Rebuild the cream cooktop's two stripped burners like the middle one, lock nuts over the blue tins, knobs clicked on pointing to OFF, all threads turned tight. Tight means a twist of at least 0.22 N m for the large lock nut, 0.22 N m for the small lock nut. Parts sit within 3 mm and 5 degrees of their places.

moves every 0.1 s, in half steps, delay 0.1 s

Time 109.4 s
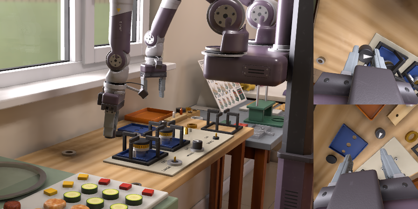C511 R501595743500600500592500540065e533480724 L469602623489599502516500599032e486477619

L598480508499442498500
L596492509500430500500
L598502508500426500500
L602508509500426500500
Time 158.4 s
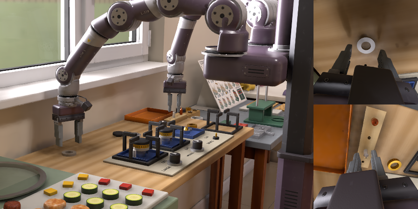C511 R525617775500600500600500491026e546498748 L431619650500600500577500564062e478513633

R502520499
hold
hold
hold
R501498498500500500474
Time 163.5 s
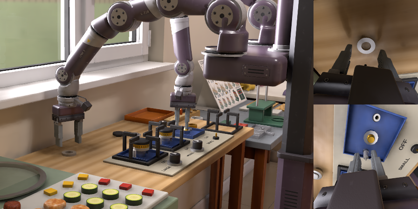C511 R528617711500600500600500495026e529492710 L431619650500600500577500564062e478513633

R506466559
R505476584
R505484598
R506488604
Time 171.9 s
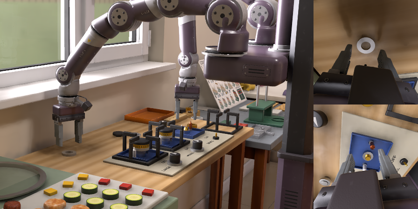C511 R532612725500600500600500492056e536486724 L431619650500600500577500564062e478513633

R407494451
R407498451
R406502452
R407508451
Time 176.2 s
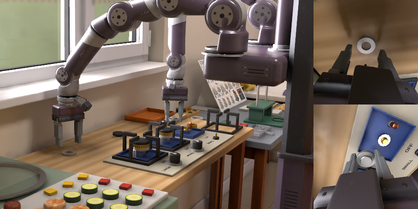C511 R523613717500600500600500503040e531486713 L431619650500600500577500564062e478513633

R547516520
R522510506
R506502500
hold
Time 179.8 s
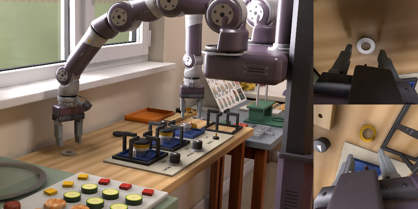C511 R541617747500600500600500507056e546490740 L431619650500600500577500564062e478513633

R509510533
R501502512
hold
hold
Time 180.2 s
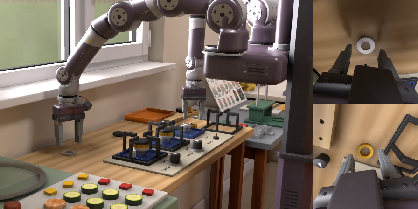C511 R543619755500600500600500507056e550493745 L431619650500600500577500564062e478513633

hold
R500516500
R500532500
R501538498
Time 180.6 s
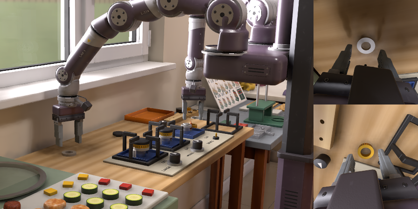C511 R543621755500600500600500507056e550495745 L431619650500600500577500564062e478513633

R501532498
R501518498
hold
hold
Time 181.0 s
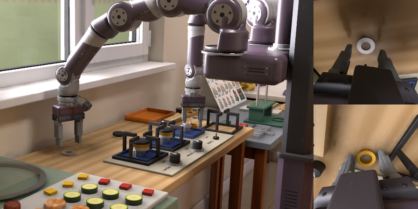C511 R543628755500600500600500507056e549501746 L431619650500600500577500564062e478513633

hold
hold
R502500499500500500460
R502500499500500500460
R502498499500500500460
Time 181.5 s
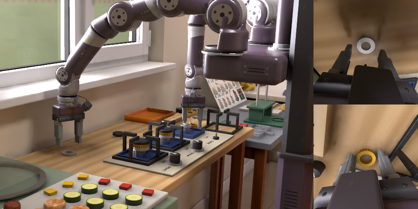C511 R543628755500600500600500507041e549502746 L431619650500600500577500564062e478513633

hold
R499496498
R498478486
R494460472
R490450451
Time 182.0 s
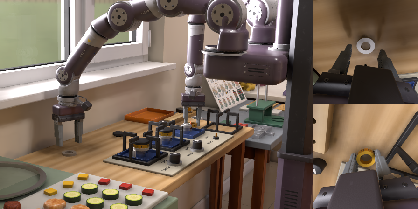C511 R542625753500600500600500507041e549500745 L431619650500600500577500564062e478513633

R486448433
R485448425500500500500
R484452421
R481468418
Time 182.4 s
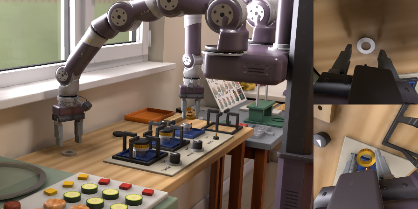C511 R538614739500600501600500507041e544489736 L431619650500600500577500564062e478513633

R481486416
R486504427
R489512445
R495510468
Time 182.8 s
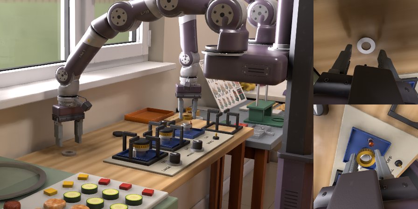C511 R534612723500600500600500507041e537485722 L431619650500600500577500564062e478513633

Re482504495
hold
hold
R502504499
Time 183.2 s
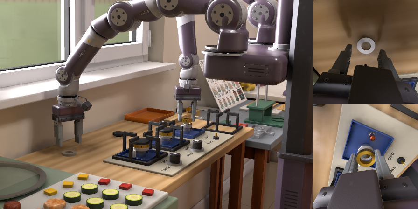C511 R533613720500600500600500507041e534486719 L431619650500600500577500564062e478513633

R502508499
R502514499
R502516499
hold
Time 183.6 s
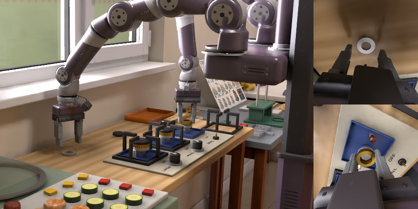C511 R533616720500600500600500507041e533488720 L431619650500600500577500564062e478513633

hold
R502500499
hold
R502500499500500500518
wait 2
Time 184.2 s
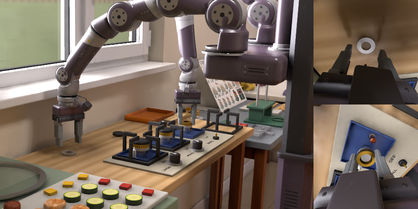C511 R533617720500600500600500507047e533490720 L431619650500600500577500564062e478513633

hold
R500494500
R496476499
R485460498
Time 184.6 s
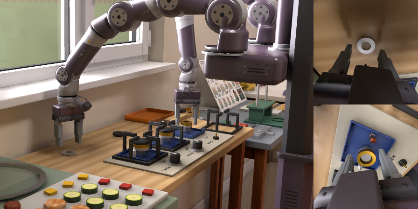C511 R533616720500600500600500507059e533490720 L431619650500600500577500564062e478513633

R454464492
R424480488
R405492487
R397498487
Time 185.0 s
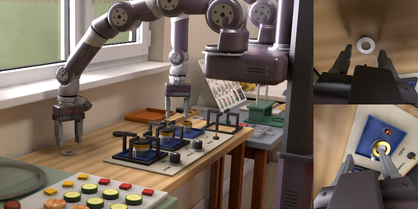C511 R521610718500600500600500507059e532484715 L431619650500600500577500564062e478513633

R394502486
R394508486
R396514485
R398518485
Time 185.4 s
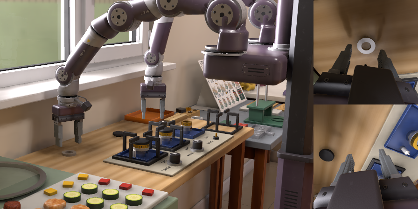C511 R498611716501600500600499507059e525489708 L431619650500600500577500564062e478513633

R398524485
R401528486
R412528489
R429524493
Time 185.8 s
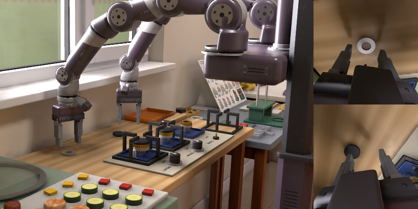C511 R476616713501600500600499507059e519503704 L431619650500600500577500564062e478513633

R462514496
R489504499
hold
hold
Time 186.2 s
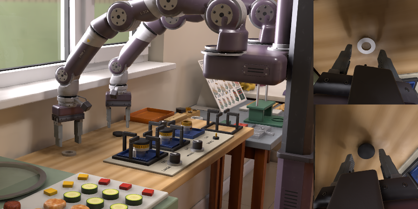C511 R468619712501600500600499507059e518514703 L431619650500600500577500564062e478513633

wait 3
R504498501
hold
R504498501
hold
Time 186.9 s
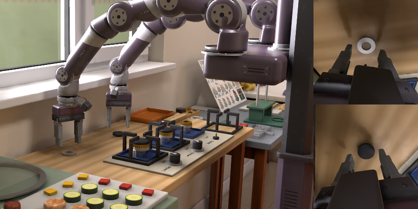C511 R468619712500600500600500507059e518514703 L431619650500600500577500564062e478513633

hold
R502514501
R504528501
R504532501
R502528499
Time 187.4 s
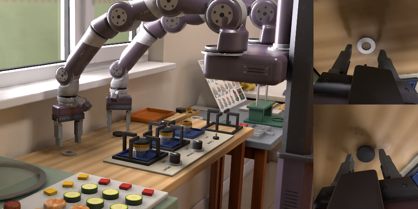C511 R469623713500600500600500507059e518517703 L431619650500600500577500564062e478513633

R502516499
hold
hold
hold
hold
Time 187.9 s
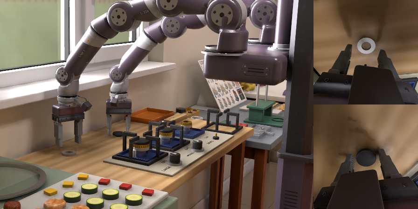C511 R469626713500600500600500507059e519522703 L431619650500600500577500564062e478513633

R502498501500500500460
R502498501500500500460
R504498501500500500460
R504498499500500500490
R506496500501500502490
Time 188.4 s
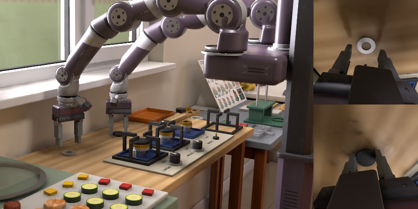C511 R469626713500600500600500507044e519522703 L431619650500600500577500564062e478513633

R519478503501500502490
R539460506
R565454509
R588458511
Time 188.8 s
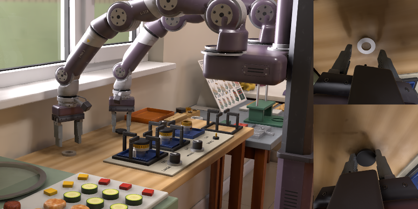C511 R472622713499600501600501507044e519513703 L431619650500600500577500564062e478513633

R599462512
R601466513
R601470513
R603476513
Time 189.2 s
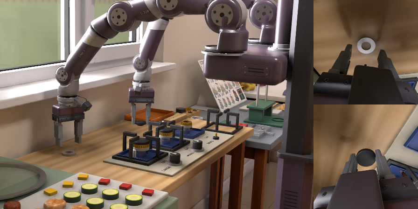C511 R492615715499600500600501507044e523495707 L431619650500600500577500564062e478513633

R603480513
R604482515
R606484514
R603488513
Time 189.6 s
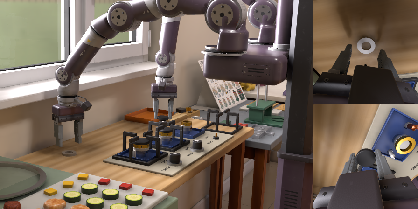C511 R513611718499600500600501507044e529486712 L431619650500600500577500564062e478513633

R588498511
R571506507
R541506505
hold
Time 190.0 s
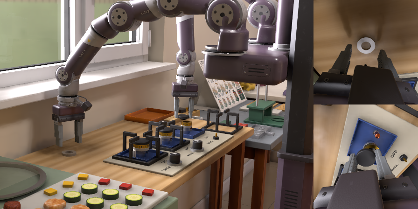C511 R532610720499600500600501507044e535484718 L431619650500600500577500564062e478513633

hold
hold
hold
hold
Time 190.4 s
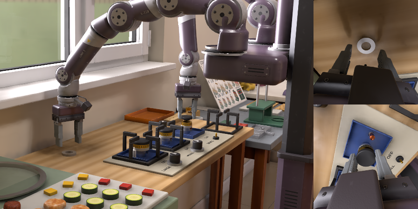C511 R533611720500600500600500507044e535484719 L431619650500600500577500564062e478513633

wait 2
R501502498
R501506498
R502514499
R502516499
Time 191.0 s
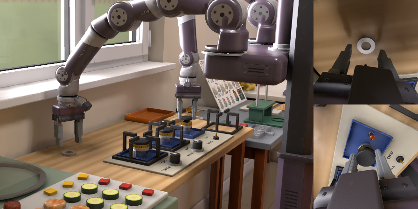C511 R533612720500600500600500507044e535485719 L431619650500600500577500564062e478513633

R504510499
hold
R502500499
hold
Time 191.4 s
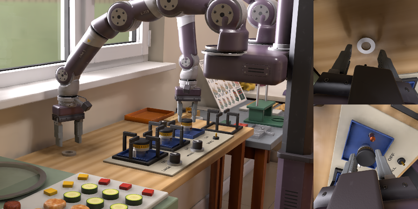C511 R534614720500600500600500507044e534487719 L431619650500600500577500564062e478513633

R502500499500500500510
hold
hold
hold
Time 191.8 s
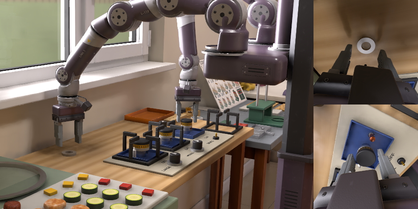C511 R534614720500600500600500507054e534487719 L431619650500600500577500564062e478513633

R502496501
R505476505500496500500
R513458511500490500500
R527462524500480500500
R537474535500468500500e537476535
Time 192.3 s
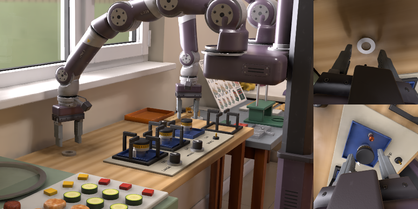C511 R535610721500600500599500510054e536483720 L431619650500600500577500564062e478513633

R543484542500462500500e540486541
R543488544500462500500e539490543
R543490542499462498500e537492544
R543492542499462498500e538494541
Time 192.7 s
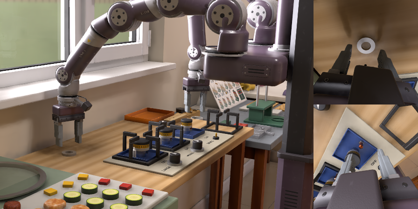C511 R543605730499600500594501535054e545479728 L431619650500600500577500564062e478513633

R543494542500462500500e540498539
R545498542502462499500
R543500542502462499500
R542502540500462500500
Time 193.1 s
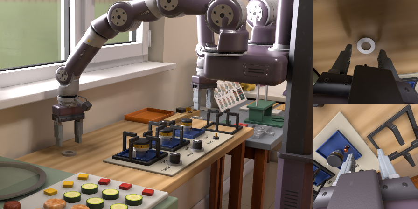C511 R552604739500600500580500560054e554478737 L431619650500600500577500564062e478513633

R542504540500462500500
R543506542502464499500
R540508541502464499500
R537508535500468500500
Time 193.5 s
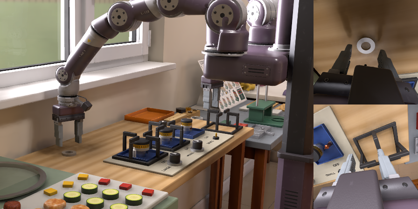C511 R562605748500600500560500580054e564479745 L431619650500600500577500564062e478513633

R522504521500480500500
hold
R500500500
hold
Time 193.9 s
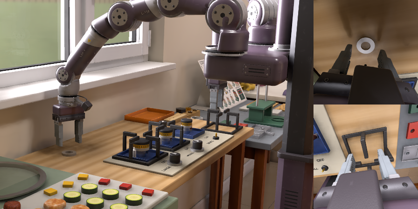C511 R567607753500600500547501588054e569480748 L431619650500600500577500564062e478513633

R502502499
R500518500
R500532500
R499524498
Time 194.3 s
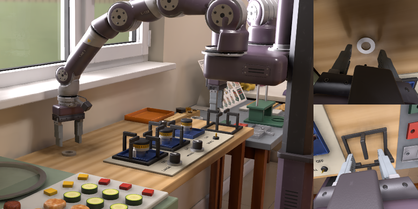C511 R567609753500600500547500588054e569482749 L431619650500600500577500564062e478513633

R501508498
hold
hold
hold
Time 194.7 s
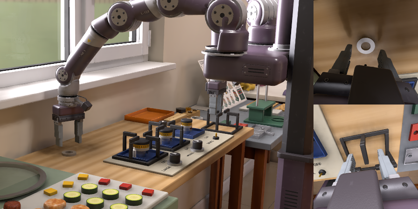C511 R567612753500600500547500588054e568485750 L431619650500600500577500564062e478513633

hold
hold
R499498498
R499498498
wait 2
R501498498500500500460
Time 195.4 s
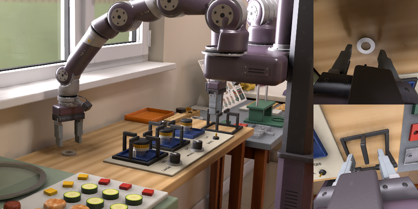C511 R566612753500600500547500588054e568485750 L431619650500600500577500564062e478513633

R501498498500500500460
R502498499500500500460
hold
hold
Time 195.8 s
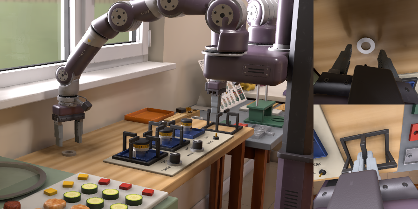C511 R566612753500600500547500588010e568485750 L431619650500600500577500564062e478513633

hold
R499484496
R494458493
R481438483
R459434466
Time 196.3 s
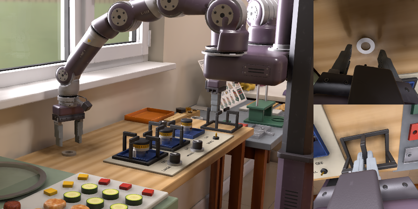C511 R566608753500600500547500588010e568482748 L431619651500600500577500564062e478513633

R441432452
R434432448
R431440445500500500500
R428452443
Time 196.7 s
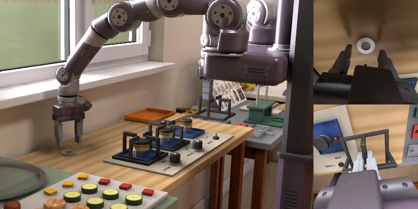C511 R554595744500600500548500588010e560468736 L431619650500600500577500564062e478513633

R425470440
R423490438
R428516443499500498500
R439544453
